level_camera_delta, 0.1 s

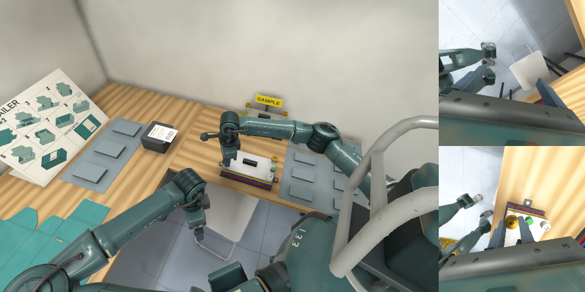R 43 704 502, 0 100 0, -16 0 99, 27. L -60 657 250, 0 100 0, -30 0 95, 110. Base. Camera 1654, 2 77 63, 100 -2 0

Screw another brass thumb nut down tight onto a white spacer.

R499500500499488500495 L500500500 B500500500
